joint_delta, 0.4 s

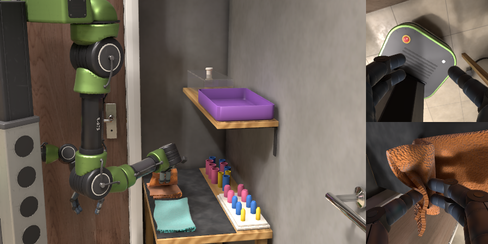R joints 5 -12 108 65 -56 110, 506 -113 805, 37 40 -84, -57 -62 -54, 6, tips 0 -13 144, 12 10 144, -12 11 145. L joints -34 -32 117 23 -51 142, 258 60 703, 0 0 -100, 45 -89 0, 56, tips 0 37 145, 12 -36 147, -12 -36 146. Torso joints 588. Base. Camera -868 -1265 1480, 77 59 -24, 61 -79 0

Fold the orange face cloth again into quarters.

R512491496529500469494t500511495i500495499m500494499 Li500499500m500500500
